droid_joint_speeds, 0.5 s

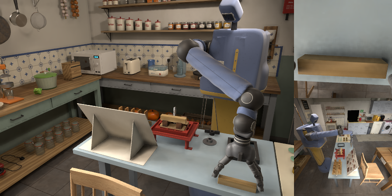R joints 99 -13 -119 61 -66 22 66, 831 275 880, -1 1 -100, -18 98 1, 152, tips 0 -92 177, 15 91 178, -15 91 178. Torso joints 710. Base. Camera 1665 417 1520, -76 -55 -33, -58 81 -3

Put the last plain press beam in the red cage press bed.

[-0.01, 0.00, -0.01, -0.01, 0.01, 0.00, -0.02, 0.00, 0.000, 0.009, 0.000, 0.000, -0.010, 0.000, 0.000, -0.008, 0.000, 0.000, 0.000, 0.000, 0.000]
